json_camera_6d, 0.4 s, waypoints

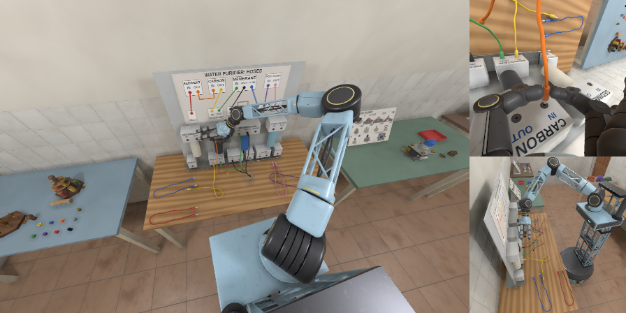R -132 -102 1040, -58 49 65, -80 -19 -57, 7, tips 0 -19 158, 30 126 155, 0 12 160, -30 126 156. Base. Head -16 50. Camera 1891, 0 -64 -77
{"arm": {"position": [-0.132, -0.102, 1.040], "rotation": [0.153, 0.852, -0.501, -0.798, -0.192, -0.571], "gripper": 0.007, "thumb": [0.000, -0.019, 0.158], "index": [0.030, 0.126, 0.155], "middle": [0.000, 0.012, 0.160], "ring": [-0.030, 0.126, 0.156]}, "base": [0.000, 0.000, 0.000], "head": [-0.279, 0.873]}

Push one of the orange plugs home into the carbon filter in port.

{"arm": {"position": [-0.136, -0.104, 1.046], "rotation": [0.119, 0.868, -0.481, -0.806, -0.198, -0.558], "gripper": 0.000, "thumb": [0.000, -0.010, 0.152], "index": [0.030, 0.126, 0.155], "middle": [0.000, 0.000, 0.154], "ring": [-0.030, 0.126, 0.156]}, "base": [0.000, 0.000, 0.000], "head": [-0.278, 0.872]}
